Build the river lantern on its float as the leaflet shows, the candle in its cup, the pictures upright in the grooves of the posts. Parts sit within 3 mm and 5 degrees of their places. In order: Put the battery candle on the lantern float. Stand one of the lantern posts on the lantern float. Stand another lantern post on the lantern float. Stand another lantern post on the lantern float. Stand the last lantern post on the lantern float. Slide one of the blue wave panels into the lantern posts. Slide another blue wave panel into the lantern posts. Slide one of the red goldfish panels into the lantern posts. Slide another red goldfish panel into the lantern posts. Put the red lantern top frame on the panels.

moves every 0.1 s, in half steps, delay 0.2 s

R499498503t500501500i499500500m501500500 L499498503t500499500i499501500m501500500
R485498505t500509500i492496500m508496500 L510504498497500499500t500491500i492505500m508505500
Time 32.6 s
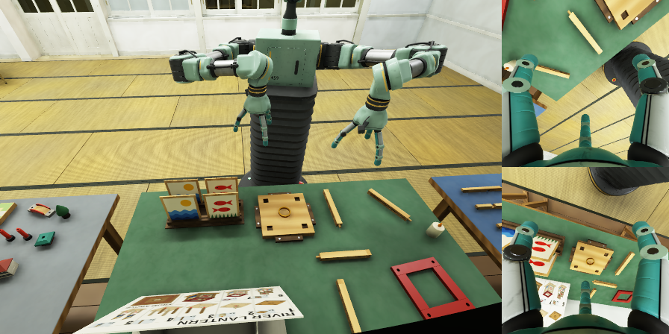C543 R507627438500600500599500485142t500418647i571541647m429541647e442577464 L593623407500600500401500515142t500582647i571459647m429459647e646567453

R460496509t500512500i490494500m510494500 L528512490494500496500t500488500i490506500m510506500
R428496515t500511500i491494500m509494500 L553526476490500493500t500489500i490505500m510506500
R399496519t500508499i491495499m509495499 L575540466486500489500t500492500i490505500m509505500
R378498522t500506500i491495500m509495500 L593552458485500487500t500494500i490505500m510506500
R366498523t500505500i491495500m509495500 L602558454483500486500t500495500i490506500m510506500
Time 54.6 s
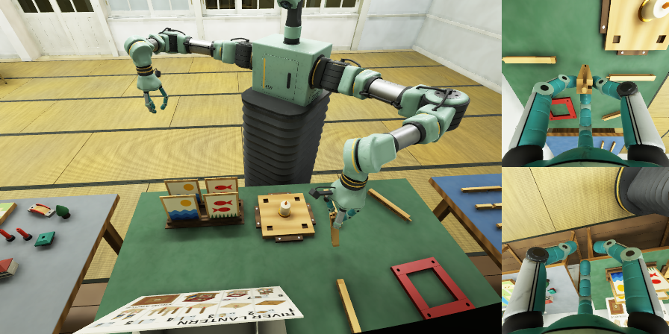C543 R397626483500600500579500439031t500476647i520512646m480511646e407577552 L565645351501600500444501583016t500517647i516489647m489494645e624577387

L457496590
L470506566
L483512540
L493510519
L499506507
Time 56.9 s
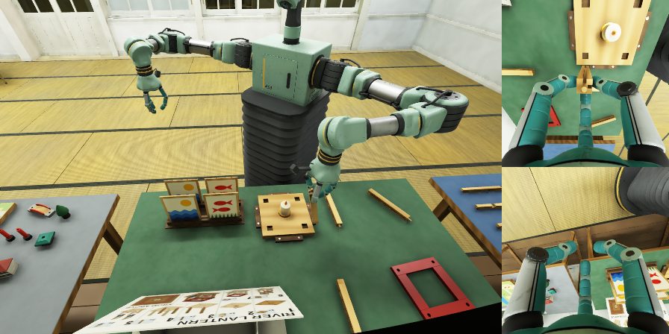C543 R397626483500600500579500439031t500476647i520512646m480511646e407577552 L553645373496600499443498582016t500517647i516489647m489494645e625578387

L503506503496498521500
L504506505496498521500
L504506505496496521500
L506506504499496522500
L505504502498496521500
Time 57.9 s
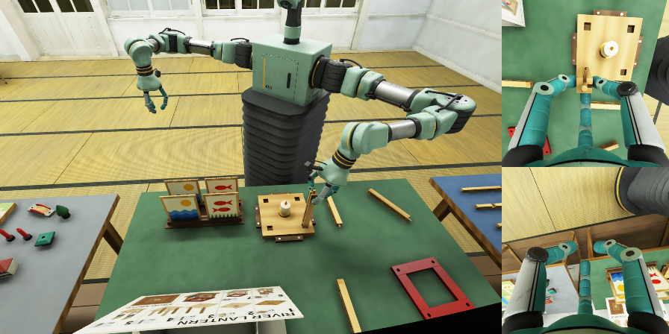C543 R397626483500600500579500439031t500476647i520512646m480511646e407577552 L554648374468595495442484580016t500517647i516489647m489494645e640585397

hold
hold
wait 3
L503504501
L503512501
L503516501
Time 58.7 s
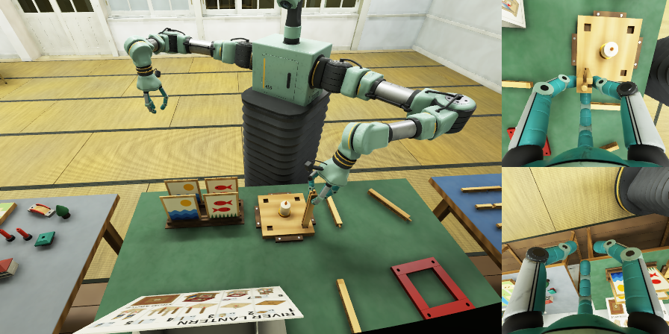C543 R397626483500600500579500439031t500476647i520512646m480511646e407577552 L554648374467594495442484580016t500517647i516489647m489494645e640585397

L503514501
L503512501
L501512502
L501516502
L502516504
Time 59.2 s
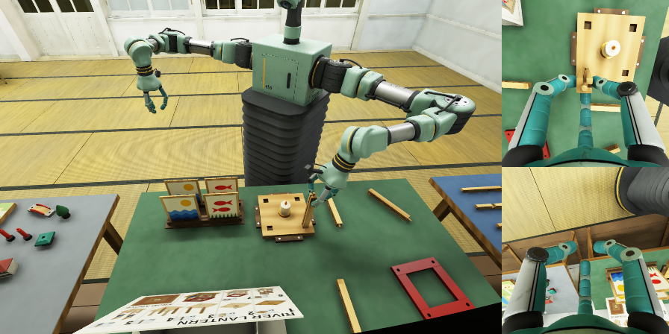C543 R397626483500600500579500439031t500476647i520512646m480511646e407577552 L554651374467594495442484580016t500517647i516489647m489494645e640586397

L502512504
L501504502
hold
hold
Lt500498499i499503499
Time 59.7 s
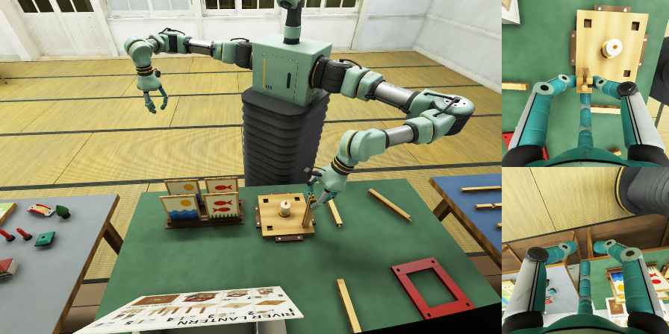C543 R397626483500600500579500439031t500476647i520512646m480511646e407577552 L554654374467594495442484580016t500517647i516489647m489494645e640587397

L501500502t500501500i499500500
Lt500502500i501499500m499499500
L501496502t500503500i502499500m497498500
L501474502t500503500i504498500m496498500
L503446501499500498500t500507500i507497500m491495501
L503412497498500496500t500514499i513493499m484491501
L505394487496500491500t500514499i511495499m485491501
L511406456495500489500m489493501
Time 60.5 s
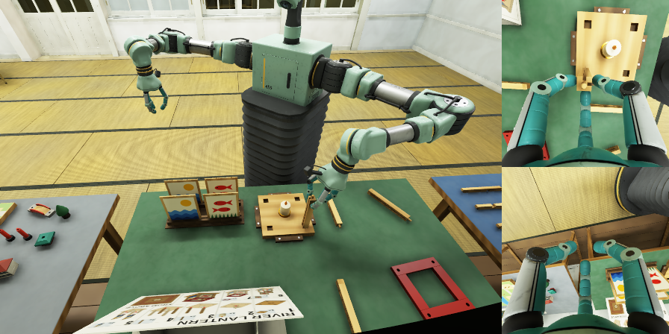C543 R397626483500600500579500439031t500476647i520512646m480511646e407577552 L554651374467594495442484580026t500522647i520487647m485492645e640586397

L518436424495502485500i503499500
L526488401495502485500
L528532391494502483500
L530564392493500484500
L530576392493500484500e453506469
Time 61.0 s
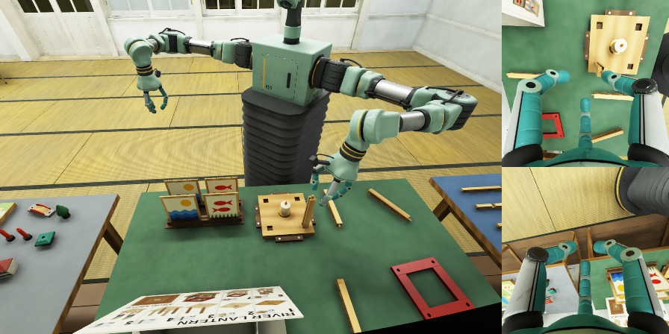C543 R397626483500600500579500439031t500476647i520512646m480511646e407577552 L557636363475596492442491581054t500536646i530482646m470483647e637582395

L529580395493500484500e448504468
L529580395493502484500e440512463
L528580396491502484500e436516465
L528582396492502486500
L527584398492502486500
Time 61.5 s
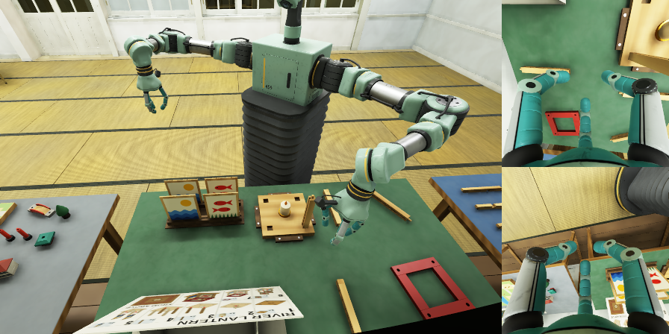C543 R397626483500600500579500439031t500476647i520512646m480511646e407577552 L563651340486598489442501582055t500536646i530482646m470482647e627583388

L526586403493500485500
L521584416493500485500
L518576433494500487500
L512560458493502490500
L505542478
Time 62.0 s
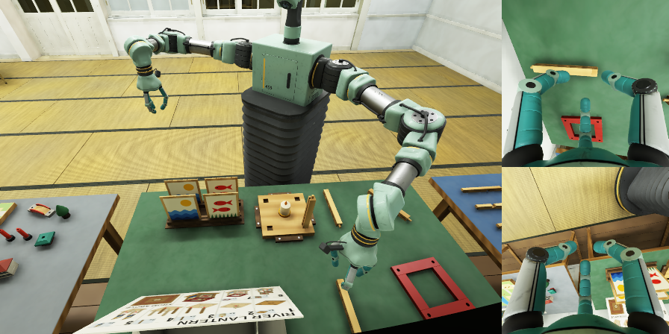C543 R397626483500600500579500439031t500476647i520512646m480511646e407577552 L568669319497599486443510582055t500536646i530482646m470482647e612589381

L502522495
L502508499
hold
L501498502
hold
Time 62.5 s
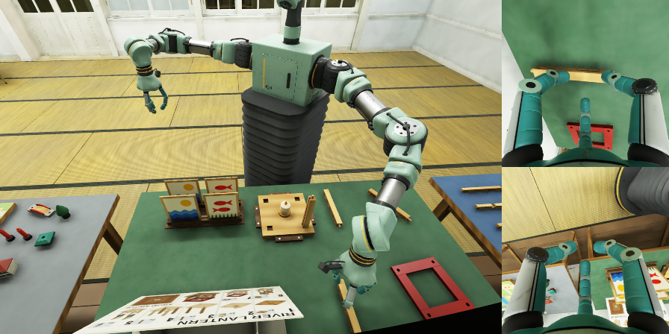C543 R397626483500600500579500439031t500476647i520512646m480511646e407577552 L570678313501599483445515582055t500536646i530482646m470482647e605595380

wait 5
L501510502t500496500i496502500m505503499
L500524500m505503499
L500540500t500496500i496503500m505503500
L500548500t500496500i496503500m504502500
L500546500t500496500i496502500m503502500
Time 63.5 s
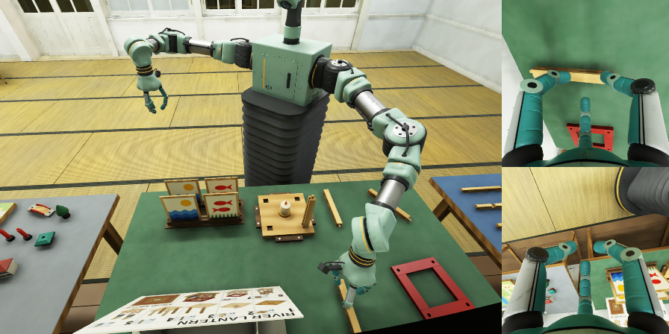C543 R397626483500600500579500439031t500476647i520512646m480511646e407577552 L570680313501598483445515582049t500533646i528483646m473484646e604596379

L500538500t500496500i496502500m504502500
L501522502t500496500i496502500m504502500
Lt500496500i496502500m504502500
L502500504t500496500i496502500m504502500
Lt500496500i496502500m504502500
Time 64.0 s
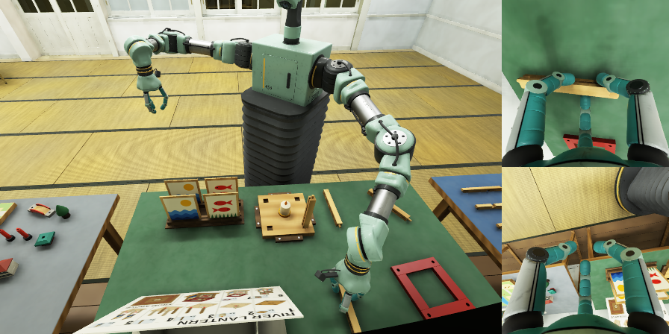C543 R397626483500600500579500439031t500476647i520512646m480511646e407577552 L570689312501599483445515582036t500527646i523487646m478487646e600602379

Lt500496500i496503500m504503500
Lt500496500i501500500m499500500
Lt500499499i497501498m504503498
Lt500496498i493503497m508505496
Lt500497498m509505496
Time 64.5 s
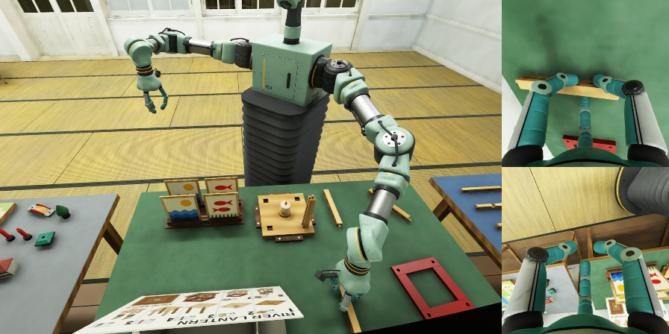C543 R397626483500600500579500439031t500476647i520512646m480511646e407577552 L570689312501598483445515582028t500522646i519490647m481489647e600602379

L501494502500498500500
L500480504500494500500t500497499i496500499
L494466507500490500500i496499499
L485462515503478501500m508505497
L475466522503468501500
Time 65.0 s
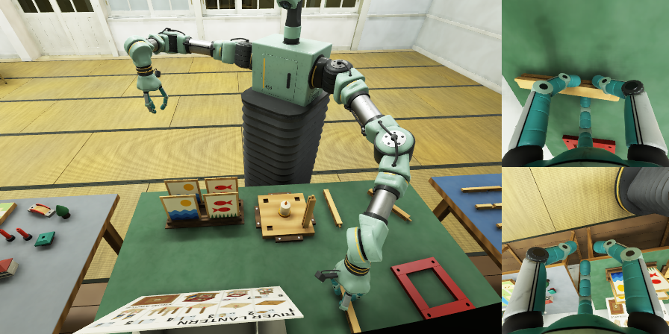C543 R397626483500600500579500439031t500476647i520512646m480511646e407577552 L570689312501599483444515581024t500520645i517492645m481489646e600601379

L466478533503458501500i495498499
L459484536503454501500
L458490539503452501500
L457490537503452501500
L457492537503452501500
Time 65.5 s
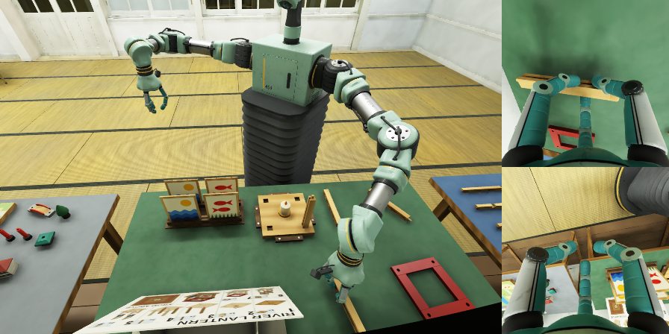C543 R397626483500600500579500439031t500476647i520512646m480511646e407577552 L565683317504599485427513567024t500520645i516492645m481489647e601597379

L456494539503452501500
L458496539502452499500
L458496539502452499500
L458496539499454498500
L458498539499454498500
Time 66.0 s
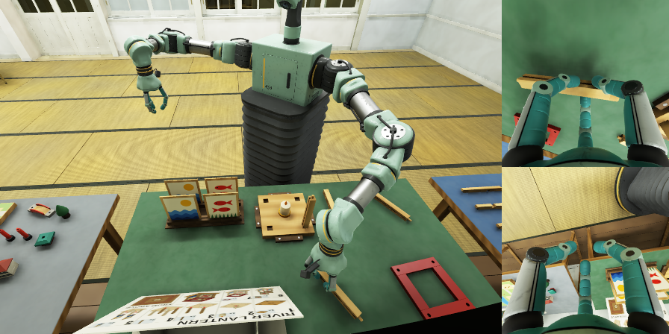C543 R397626483500600500579500439031t500476647i520512646m480511646e407577552 L556683324508599489408512538024t500520645i516491645m481489647e596596378

L457498537499452498500
L457500537499452498500t500499500i496498499
L457500537499452498500
L460504538499454498500
L460506538499454498500
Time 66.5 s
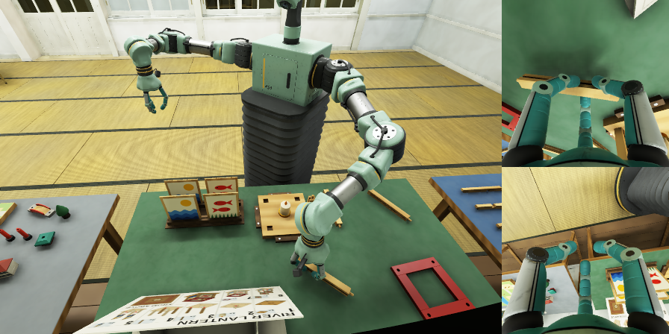C543 R397626483500600500579500439031t500476647i520512646m480511646e407577552 L547683332513599492401513505024t500520645i516491645m481489647e590596377

L463512534498456496500
L472518526498464496500
L483524516499474498500
L493524510
L500520504
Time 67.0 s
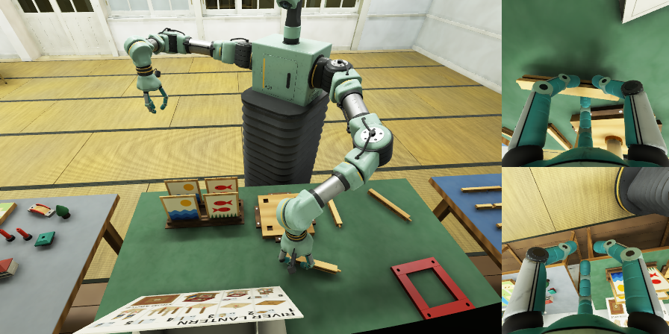C543 R397626483500600500579500439031t500476647i520512646m480511646e407577552 L538685339517599496405515474024t500520646i516491645m481489647e583599377

L501512502498498501500
hold
Lm509506495
hold
hold
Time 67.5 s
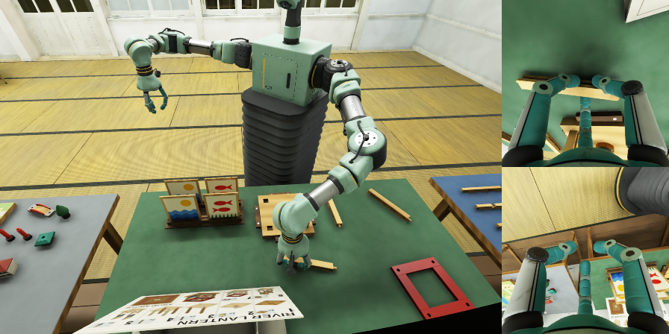C543 R397626483500600500579500439031t500476647i520512646m480511646e407577552 L537689340517598497407515468024t500520646i516491645m481489647e582601377

Lt500499500i498499500m505503499
L503500501t500499500i499500500m500500501
Lt500501500i501499500m499499500
L503496503t500503500i503498500m498499500
L502474504t500505500i504497500m497498499
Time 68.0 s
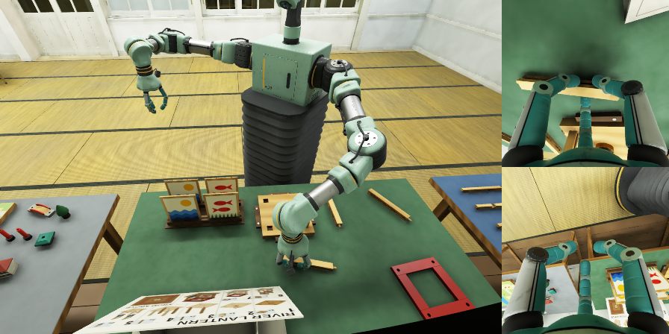C543 R397626483500600500579500439031t500476647i520512646m480511646e407577552 L537689340517598496407515468025t500521646i516491646m480489647e582601377

L503452503501500502500t500509500i509495500m493496499
L509440500502506510500i508495500
L519442498506514519500i506496501m496497500
L533456496509520529500t500502501
L542470496509522535500i502499501
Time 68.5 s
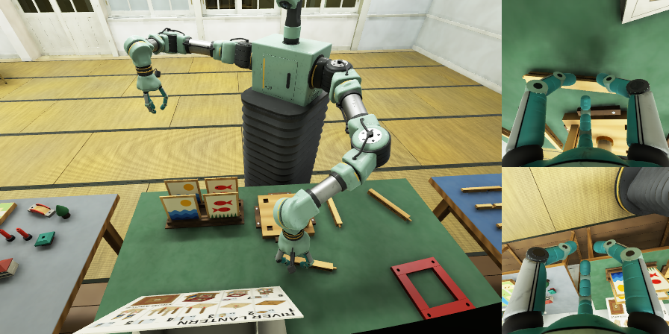C543 R397626483500600500579500439031t500476647i520512646m480511646e407577552 L537684340516599496406514468041t500529646i524487646m474485646e584598377

L549484496508524538500i501499500
L550490495506524539500
L550492495505524540500
L550492493505524540500
L550494495503524540500
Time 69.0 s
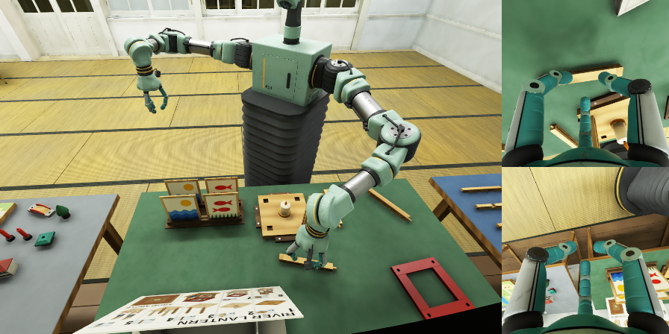C543 R397626483500600500579500439031t500476647i520512646m480511646e407577552 L544678339495600501402495482046t500531647i527485647m473484647e603597379

L552496494500524539500
L552498494498524540500
L550498493498522540500
L548500494497522541500
L545500493495520537500
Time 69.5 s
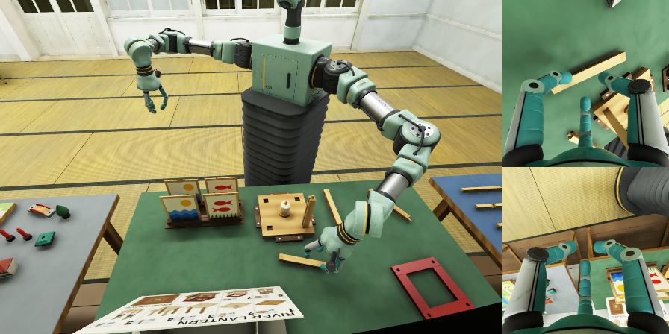C543 R397626483500600500579500439031t500476647i520512646m480511646e407577552 L554677338465594507406465500047t500531647i527484646m473484647e618600385

L538500496496516530500
L528500498495512524500
L518502501497508517500
L512502501499506512500
hold
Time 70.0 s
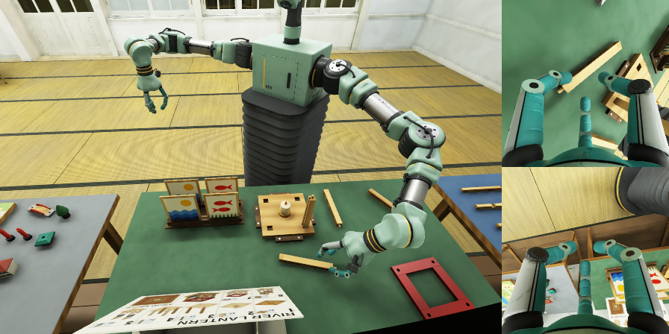C543 R397626483500600500579500439031t500476647i520512646m480511646e407577552 L562677336445583511418444513047t500531647i527484646m473484647e625603389

hold
hold
hold
L497512503t500494500i496502500m504503500
L494526505500502500500
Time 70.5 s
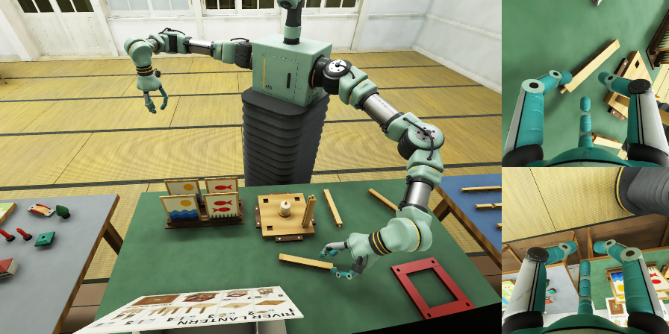C543 R397626483500600500579500439031t500476647i520512646m480511646e407577552 L563678336441580512422440515047t500531647i527484646m473484647e625605389

L489542505t500494500i496502500m504503500
L489548505t500494500i496502500m505502500
L489544505t500494500i496502500m504502500
L491536504t500494500i496502500m505502500
L495520504t500494500i496503500m504503500
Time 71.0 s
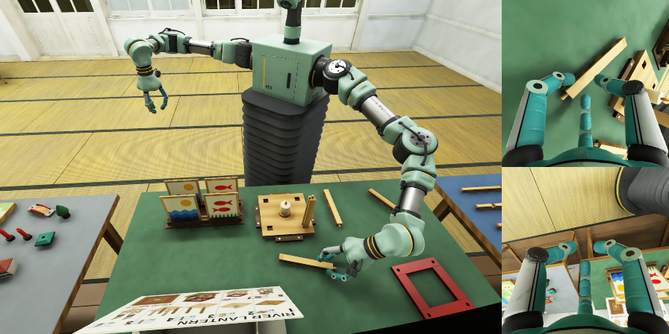C543 R397626483500600500579500439031t500476647i520512646m480511646e407577552 L561685336441580513422440516033t500523647i522487646m478487647e622608388

Lt500494500i496503500m504503500
Lt500494500i496503500m504503500
L501498502t500499500i496502500m505503500
Lt500500499i496502500m501500499
L501500502t500495498i497502498m504502498
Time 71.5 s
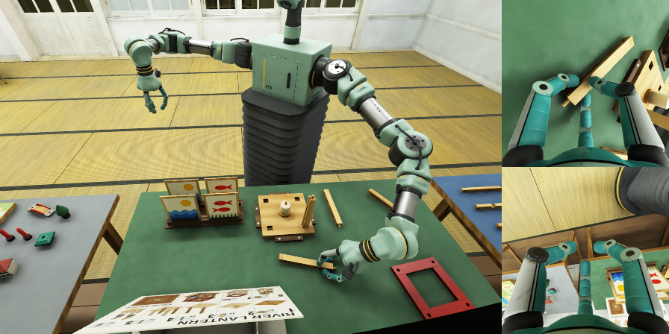C543 R397626483500600500579500439031t500476647i520512646m480511646e407577552 L561689337441580513422440516021t500515647i517490647m483490647e620611388

Lt500494498i497502498m505502498
Li497501498m505502498
Lm505502498
L501496502499502498500
L501480502496502491500
L499460503494500483500
L495430504493500470500t500498499i496501498m505502498
L494408505492500462500i495501498m506501498
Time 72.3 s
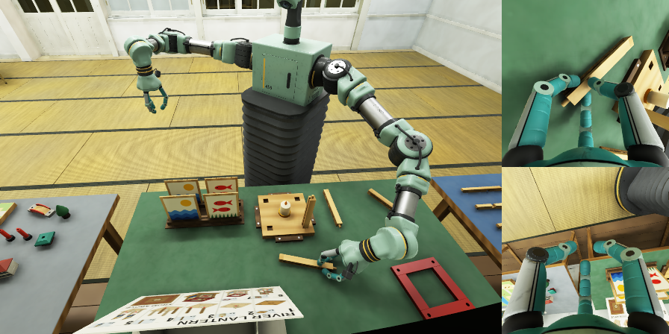C543 R397626483500600500579500439031t500476647i520512646m480511646e407577552 L560688337442580513421441517017t500512646i516491646m483492647e620610388

L491392504490500454500t500501500
L493388503489500452500t500499500i496501499m504501498
L493386503489500450500
L493386503489500450500e460426474
L493386503490498449500
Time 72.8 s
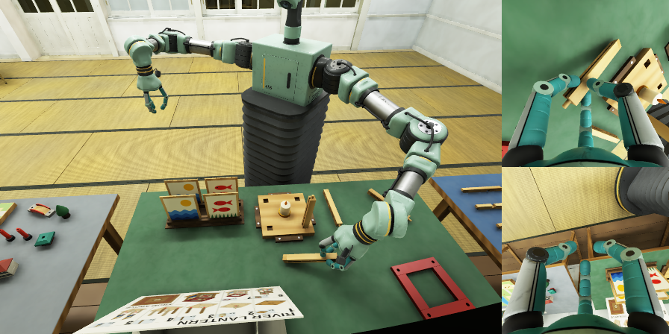C543 R397626483500600500579500439031t500476647i520512646m480511646e407577552 L560671337465593508409464520016t500511646i516491646m484492647e623597386

L491392504492496453500
L485412511495482465500
L476438520498468481500
L470464527499456492500
L466478531499450498500
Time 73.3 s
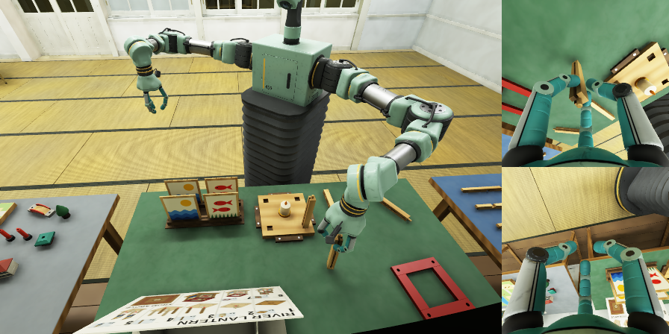C543 R397626483500600500579500439031t500476647i520512646m480511646e407577552 L559650337497600500402497518015t500510646i517492646m484492646e615583382

L464484532500450500500
L462488532500448500500
L460488533501450502500
L460490533500450500500
L461490535500450500500
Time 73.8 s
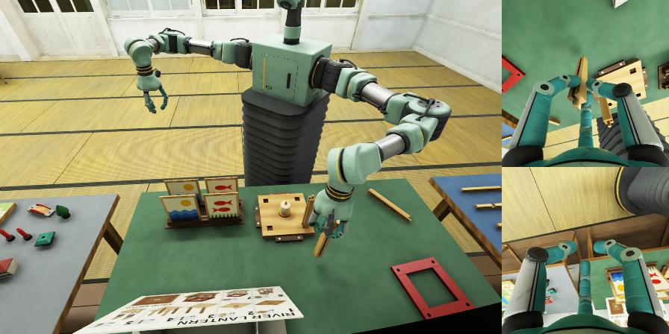C543 R397626483500600500579500439031t500476647i520512646m480511646e407578552 L552645343500600499401500484015t500510646i516492646m484492646e611581381

L460492533500448500500
L460492533501448502500
L462494532501448502500
L462492532500450500500
L463494534500450500500
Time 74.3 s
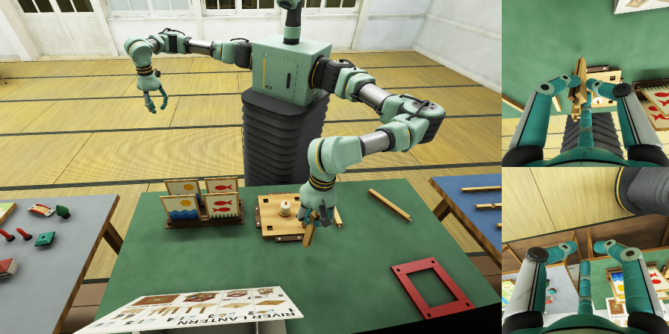C543 R397626483500600500579500439031t500476647i520512646m480511646e407578552 L543643349500600499413500450014t500510646i516492646m484492646e607581380

L460492533500450500500
L461494535500450500500
L460494533500450500500
L462494532498450501500
L462496532498448501500
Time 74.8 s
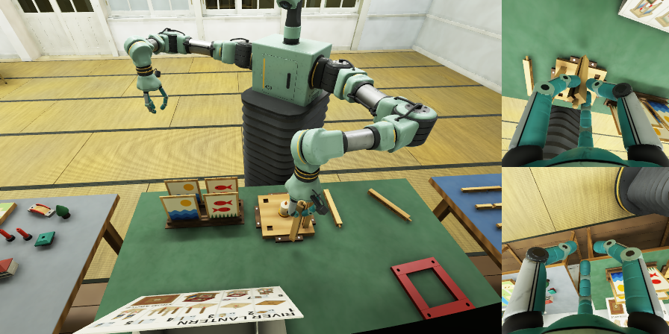C543 R397626483500600500579500439031t500476647i520512646m480511646e407578552 L535642356500600500437500422014t500510646i516492646m484492646e602583379

L462496532501448502500
L463498534501448502500
L462498532501450502500
L465500533500450500500
L464502532500452500500
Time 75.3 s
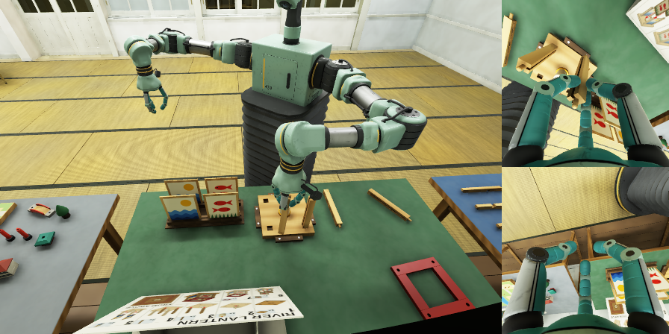C543 R397626483500600500579500439031t500476647i520512646m480511646e407578552 L527642362500600499469499405014t500510646i516492646m485492646e596584377

L470506527500460500500
L479508521500468500500
L488508512500478500500
L494506507498486501500
L499504503
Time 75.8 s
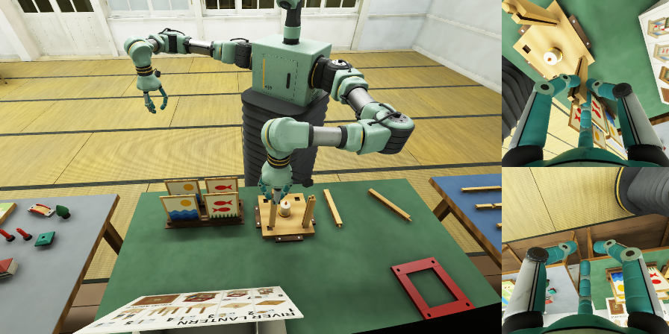C543 R397626483500600500579500439031t500476647i520512646m480511646e407578552 L519643368500600499501499400014t500510646i516492646m484493646e590587377

hold
hold
hold
hold
hold
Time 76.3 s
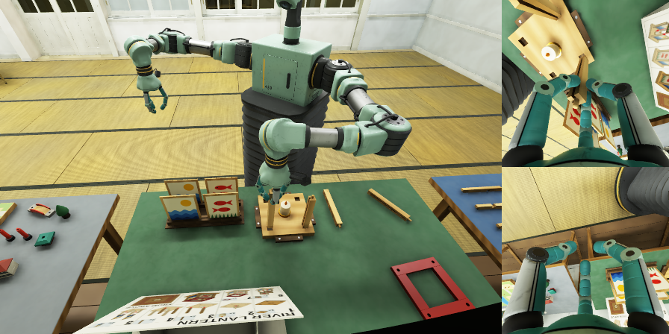C543 R397626483500600500579500439031t500476647i520512646m480511646e407578552 L518644369500600499507499400014t500510646i516492646m484493646e589588376

L504498500
hold
hold
hold
hold
